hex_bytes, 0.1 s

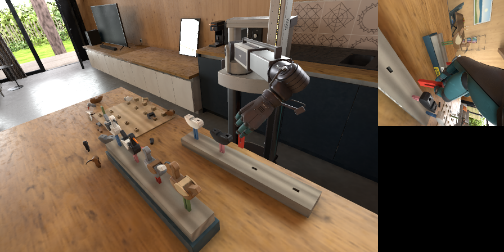R 137 429 589, -41 81 42, -68 4 -74, 5, tips 15 36 122, 23 57 122, 6 55 123, -8 29 68, -17 31 60. Base. Camera 1541, -6 54 84, 99 11 0

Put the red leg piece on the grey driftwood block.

8FF7F782E7F77FE7EFFFF800800800800800800800800800800800800800800800800800800
